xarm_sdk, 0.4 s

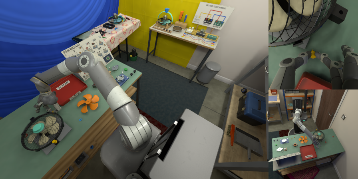R 691 236 26, -7 37 -93, 88 45 11, 8, tips 0 -18 175, 30 99 175, 0 14 178, -30 99 175. Base. Camera -14 100 778, 37 -46 -81, -78 -63 0
arm.set_servo_cartesian([690.8, 236.0, 26.3, 173.2, -20.8, 119.5])
arm.set_gripper_position(46)
arm.move_thumb(0.0, -17.7, 175.0)
arm.move_index(30.3, 99.1, 175.0)
arm.move_middle(0.0, 13.8, 177.8)
arm.move_ring(-30.3, 99.3, 175.0)
base.move(0.0, 0.0, 0.0)

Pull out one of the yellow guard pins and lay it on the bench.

arm.set_servo_cartesian([691.0, 236.1, 27.4, 173.1, -20.8, 119.6])
arm.set_gripper_position(67)
arm.move_thumb(0.0, -20.1, 175.2)
arm.move_index(30.3, 98.9, 175.1)
arm.move_middle(0.0, 16.3, 177.9)
arm.move_ring(-30.3, 99.1, 175.1)
